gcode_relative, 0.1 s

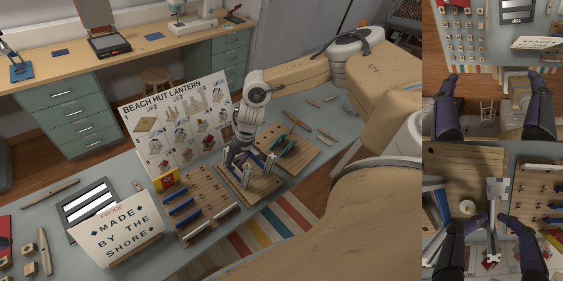R 346 -373 86, 1 9 -100, 8 99 9, 15, tips 0 -16 146, 0 16 147. L 346 222 344, 0 0 -100, 0 -100 0, 126, tips 0 75 146, 0 -74 147. Base. Head -38 48. Camera 78 -49 679, 52 -41 -75, -62 -79 0

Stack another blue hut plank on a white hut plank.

T1 G91 G1 X0.4 Y6.7 Z16.3 A0.0 B-0.1 C1.4 S15.6
T2 G91 G1 X-0.3 Y-0.3 Z0.2
